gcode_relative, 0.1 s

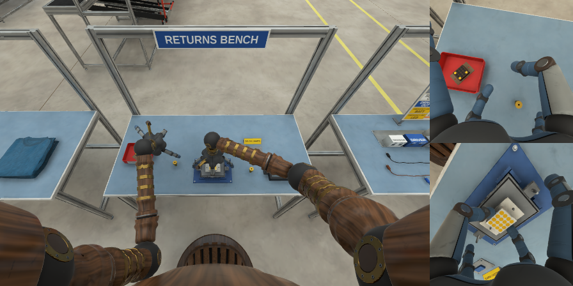R 592 10 58, 1 0 -100, 100 0 1, 42, tips 0 -32 178, 115 0 177, 0 31 178, -120 0 176. L 698 330 173, 64 9 -76, 65 -60 47, 61, tips 0 41 179, 146 0 157, 0 -40 179, -146 0 157. Base. Camera 108 0 1024, 56 0 -83, -1 -100 0

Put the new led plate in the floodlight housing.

T1 G91 G1 X0.1 Y-0.3 Z1.9 A0.0 B0.0 C0.0 S44.7
T1 M100 (middle) 0.0 1.3 0.2
T2 G91 G1 X0.0 Y0.0 Z0.0 A0.0 B0.0 C0.0 S61.2
